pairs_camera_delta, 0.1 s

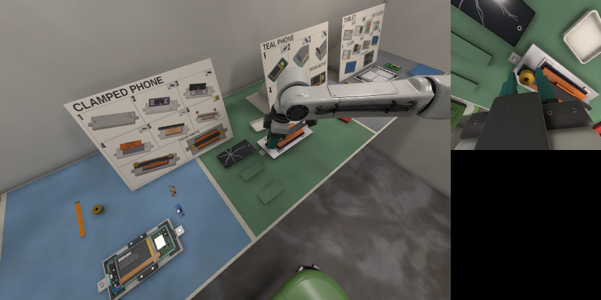R 170 -34 583, 0 57 82, 15 -81 57, 37. Base. Head -35 55. Camera 517, 0 -57 -82

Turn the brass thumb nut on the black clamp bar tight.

position x=+0 y=+0 z=+0 rotation rx=+0.0 ry=-17.5 rz=-25.0 | base forward=+0 left=+0 turn_left=+0.0
